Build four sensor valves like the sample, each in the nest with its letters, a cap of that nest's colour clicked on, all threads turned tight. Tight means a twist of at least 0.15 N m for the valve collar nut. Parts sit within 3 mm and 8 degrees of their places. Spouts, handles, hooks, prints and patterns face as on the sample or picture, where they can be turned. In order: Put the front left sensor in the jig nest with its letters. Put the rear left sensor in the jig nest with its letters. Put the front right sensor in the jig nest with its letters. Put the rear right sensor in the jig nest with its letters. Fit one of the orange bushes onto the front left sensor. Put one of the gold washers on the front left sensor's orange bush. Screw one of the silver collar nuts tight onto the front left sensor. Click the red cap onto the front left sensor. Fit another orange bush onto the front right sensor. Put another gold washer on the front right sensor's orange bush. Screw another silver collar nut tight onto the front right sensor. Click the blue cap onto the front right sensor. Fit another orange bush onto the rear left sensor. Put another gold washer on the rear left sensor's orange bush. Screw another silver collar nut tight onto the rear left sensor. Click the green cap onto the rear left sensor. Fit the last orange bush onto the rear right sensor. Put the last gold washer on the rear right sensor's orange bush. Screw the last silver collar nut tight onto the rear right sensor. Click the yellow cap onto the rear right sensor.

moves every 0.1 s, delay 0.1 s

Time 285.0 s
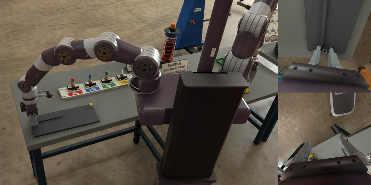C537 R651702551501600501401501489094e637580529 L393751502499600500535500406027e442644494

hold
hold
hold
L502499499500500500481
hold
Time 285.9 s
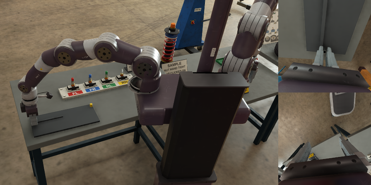C537 R651702551501600501401501489094e637580529 L393752501499600500535500406013e442645494

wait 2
L502495501500500500504
L503487503
L510483511500499500500
L522484524501498500500
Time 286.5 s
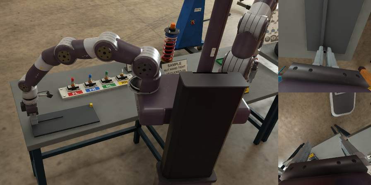C537 R651702551501600501401501489094e637580529 L394750502499600500535500406013e442642494

L531488534500497500500
L536490540500495499500
L537492542500493499500
L537492542500491499500
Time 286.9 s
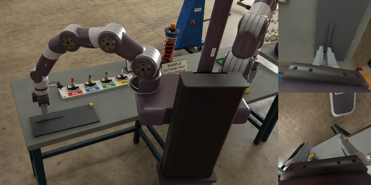C537 R652702551501600501401501489094e637580529 L406744515499600500540500408014e447631503

L538492542501489499500
L538492542501488499500
L538492542501488500500
L538492542500488500500
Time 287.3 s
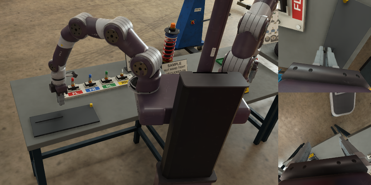C537 R651702551501600501401501489094e636580529 L422741533499600500553500415014e455624516

L538492542500488499500
L537491543501488499500
L537491543501488499500
L537492542501488500500
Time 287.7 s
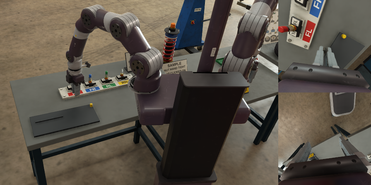C537 R652702551501600500401501489094e636580529 L439738550499600500567500426014e465620528

L537492542501488500500
L537492542501488499500
L537492543501488499500
L537492543500488500500
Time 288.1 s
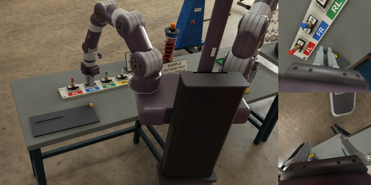C537 R652702551501600501401501489094e636580529 L455735568499600500579501439014e477618539

L537492542500488500500
L537491543501488499500
L537492542501488499500
L537492543501489500500
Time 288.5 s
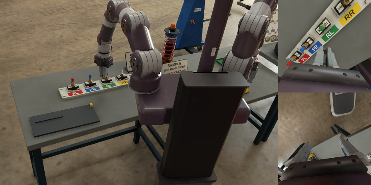C537 R652702551501600501401501489094e636580529 L472732586499600500589500454014e489618547

L537492542501491500500
L536492541501493499500
L531495536501495499500
L524501528
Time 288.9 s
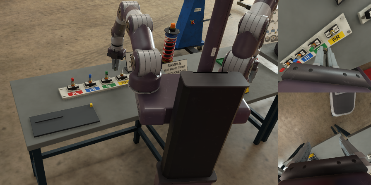C537 R652702551501600501401501489094e636580529 L489728603499600500594501467014e500622555

L515506518
L507509507
L501507501
hold
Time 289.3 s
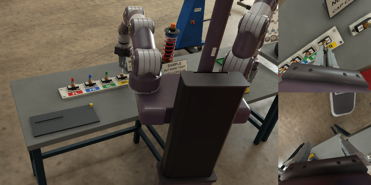C537 R652702551501600501401501489094e636580529 L496730612500600500595500469014e505629558

L500500499500499500500
L500499499
hold
hold
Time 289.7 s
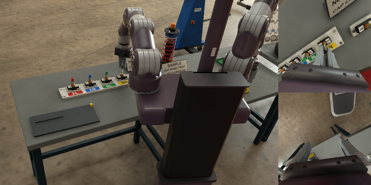C537 R652702551501600501401501489094e637580529 L496731612500600501595500470014e505630558

hold
hold
L499499498
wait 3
L499500499499500500500
L500501499498500501500
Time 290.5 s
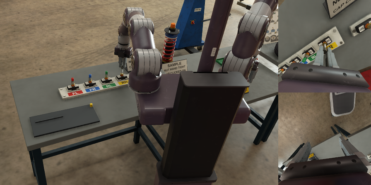C537 R652702551501600500401501489094e637580529 L496731612500600501595500470014e505630558

L500502499
L500502500
L500504499
L500505499
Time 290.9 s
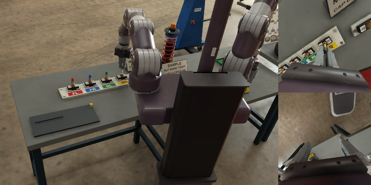C537 R652702551501600500401501489094e637580529 L496733612499600499595501470014e505632559

L499505498
hold
hold
hold
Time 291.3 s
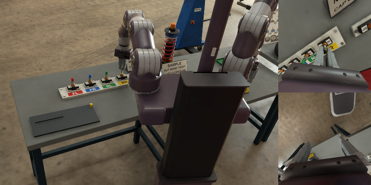C537 R652702551501600500401501489094e637580529 L496734612499600499595501470014e505633559

L500502499500497500500
L500506499500494500500
L500509499500492500500
L499510499501491500500
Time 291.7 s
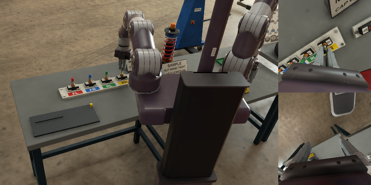C537 R652702551501600501401501489094e637580529 L496735612499600499596501473014e505634559

L499508499501492500500
L500506498500494500500
L500504498500496500500
L499502498500501500500
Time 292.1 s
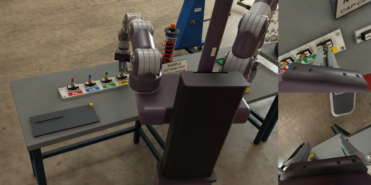C537 R652702551501600500401501489094e637580529 L496740612500600499599500485014e505638559

L499503498500523500500
L499503498500547500500
L499503498500558500500
L499503498499559499500
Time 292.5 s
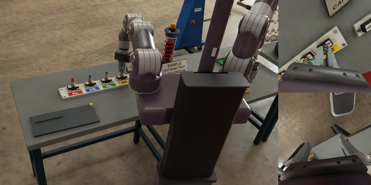C537 R652702551500600501401501489094e637580529 L496740612499600499589501454014e505638560

L499503498499560499500
L499503497500560499500
L499503497500560500500
L499503497500560500500
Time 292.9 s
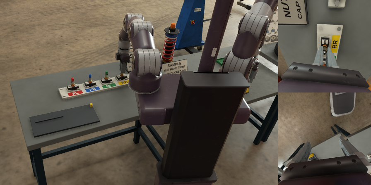C537 R652702551500600501401501489094e637580529 L496740612499600500532500405014e505637559

L499503497499560500500
L498503497499560500500
L498503498499560500500
L498503498499560500500
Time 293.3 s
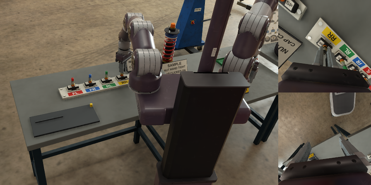C537 R652702551500600501401501489094e637580529 L496740612499600502447501415014e505636559

L498503498500560500500
L498503498500560500500
L498503498500560501500
L498503498500560501500
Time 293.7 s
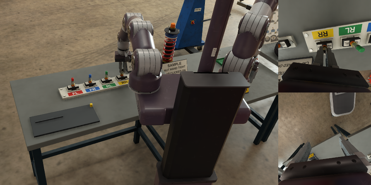C537 R652702551500600501401501489094e637580529 L496740611501600502400501498014e504637559

L499503498500560501500
L499503499500560501500
L499503499500560500500
L499503499500560500500
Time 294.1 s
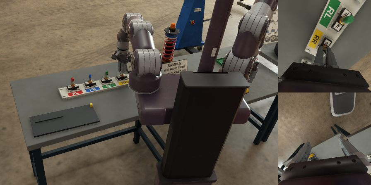C537 R652702551501600501401501489094e637580529 L496740612501600501435500576014e504637559

L499503499500560501500
L499503499500560501500
L499503498500560500500
L499503498500560500500
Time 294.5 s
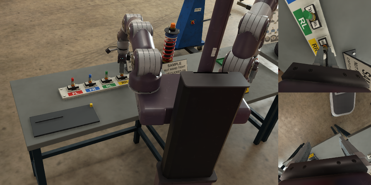C537 R652702551500600501401501489094e637580529 L496740612501600499517500599014e504638559

L500503498500560500500
L500503498500556500500
L499502498500536500500
hold
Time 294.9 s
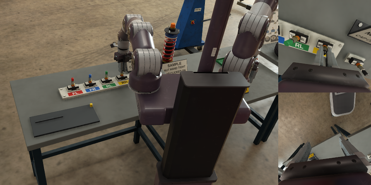C537 R652702551500600501401501489094e637580529 L496740612500600499586501551014e505639560

L499502498500503500500
hold
hold
L499502498500500500510
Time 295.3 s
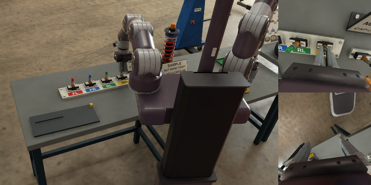C537 R652702551500600501401501489094e637580529 L496740612500600499591501541014e505639560

hold
hold
hold
L500499498501496500500
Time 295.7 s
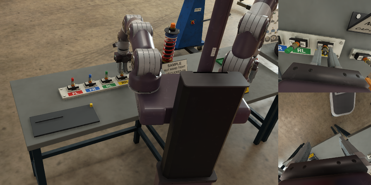C537 R652702551501600500401501489094e636580529 L496741612500600498591501541024e505639560

L500499498501476500500
L500499499501454500500
L500500499501444501500
L500500499501442501500
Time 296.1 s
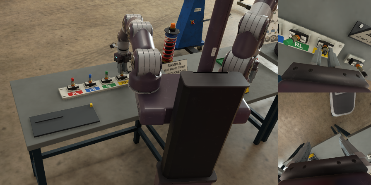C537 R652702551501600501401501489094e636580529 L496741612500600500572500569024e504638559

L500500499500442500500
L500499499500441500500
L500499499500441500500
L500499499500441500500
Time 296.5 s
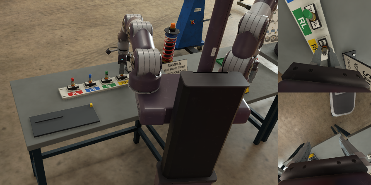C537 R652702551501600500401501489094e636580529 L496741612500600500493500600024e505638559

L500500499500442500500
L500500499500442500500
L500500498500442500500
L500499498500442500500
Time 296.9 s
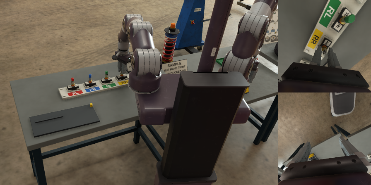C537 R652702551501600500401501489094e636580529 L496741612500600500419500559024e505638559

L500499499500442500500
L499499499500441500500
L499500499500441500500
L500500499501442500500
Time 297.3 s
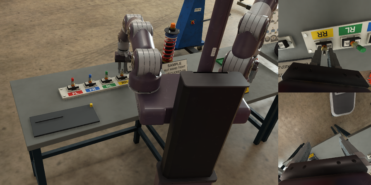C537 R652702551501600501401501489094e637580529 L496741612500600500401500487024e505638559

L500500498501442500500
L500499498500442500500
L500499499500442500500
L500499499500441500500
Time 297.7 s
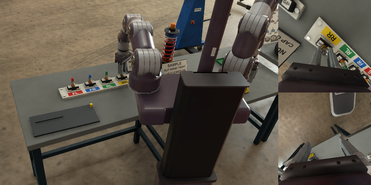C537 R652702551501600500401501489094e637580529 L496742612500600500446500416024e505638559

L500500499500441500500
L500500499501442500500
L500499499501442500500
L500499499500446500500
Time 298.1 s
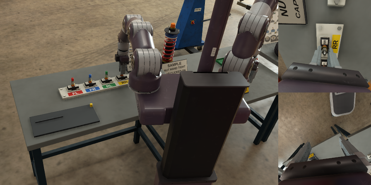C537 R652702551501600500401501489094e637580529 L496742612500600500531500405024e505639559

L500499499500466500500
L500499499500488500485
hold
hold
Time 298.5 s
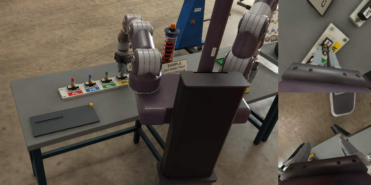C537 R652702551501600501401501489094e637580529 L496742612500600500581500441013e505639559

hold
L499499498500504500500
L499499498500524500500
L500500499500546500500
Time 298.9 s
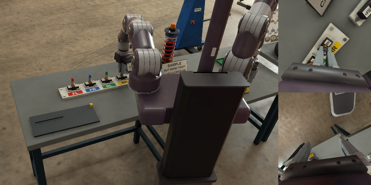C537 R652702551501600500401501489094e637580529 L496742612500600500579500439013e505639559

L500500499500557500500
L500500498500559499500
L500500498500558499500
L499500498500558500500
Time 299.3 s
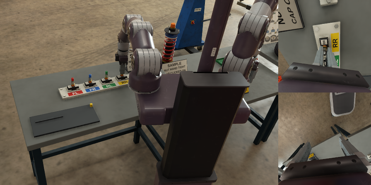C537 R652702551501600501401501489094e637580529 L496742612500600501504501400013e505639559

L499500498500559500500
L499500498499559500500
L499500498499559500500
L499500498499559500500
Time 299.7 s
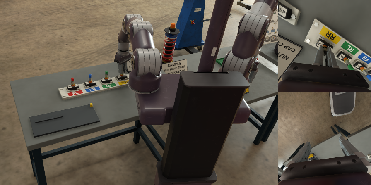C537 R652702551500600500401501489094e637580529 L496742612500600501434501425013e505639559

L499500498500558500500
L499500498500558500500
L499500497499559500500
L498500497499559500500
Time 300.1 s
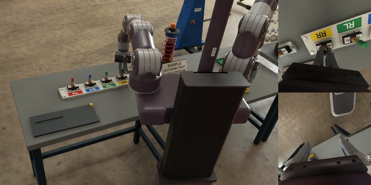C537 R652702551501600501401501489094e637580529 L496742612501600500401500514013e505639559

L498500497499559500500
L498500497500559501500
L498501497500559501500
L498501497499559501500
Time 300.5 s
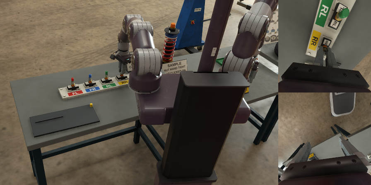C537 R652702551500600500401501489094e637580529 L496742612500600501447500585013e505639559

L498501498499559501500
L498501498499558500500
L498501498500558500500
L498501498500558500500
